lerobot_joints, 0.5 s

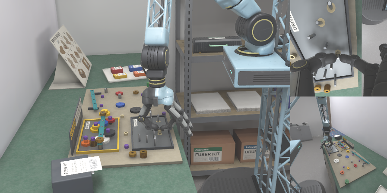R joints -13 40 32 124 -41 29 -98, 456 341 35, -4 1 -100, -100 9 4, 7, tips 0 -17 158, 30 109 168, 0 12 161, -30 109 168. Torso joints 522. Base. Camera 407 1512 639, 8 -92 -37, -100 -7 -3
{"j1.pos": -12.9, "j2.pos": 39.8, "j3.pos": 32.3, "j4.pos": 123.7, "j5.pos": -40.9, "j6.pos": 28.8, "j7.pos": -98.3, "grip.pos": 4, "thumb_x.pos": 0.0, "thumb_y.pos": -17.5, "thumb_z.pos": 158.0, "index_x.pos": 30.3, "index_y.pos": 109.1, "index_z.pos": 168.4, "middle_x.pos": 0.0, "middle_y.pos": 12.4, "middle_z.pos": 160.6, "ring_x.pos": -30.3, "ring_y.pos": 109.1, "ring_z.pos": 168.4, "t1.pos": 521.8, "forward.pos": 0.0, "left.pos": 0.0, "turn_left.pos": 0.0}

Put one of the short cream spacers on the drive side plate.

{"j1.pos": -13.8, "j2.pos": 40.5, "j3.pos": 31.2, "j4.pos": 123.7, "j5.pos": -41.6, "j6.pos": 27.9, "j7.pos": -97.7, "grip.pos": 0, "thumb_x.pos": 0.0, "thumb_y.pos": -15.5, "thumb_z.pos": 157.1, "index_x.pos": 30.3, "index_y.pos": 110.1, "index_z.pos": 168.2, "middle_x.pos": 0.0, "middle_y.pos": 9.2, "middle_z.pos": 158.5, "ring_x.pos": -30.3, "ring_y.pos": 110.1, "ring_z.pos": 168.2, "t1.pos": 522.1, "forward.pos": 0.1, "left.pos": 0.0, "turn_left.pos": 0.0}
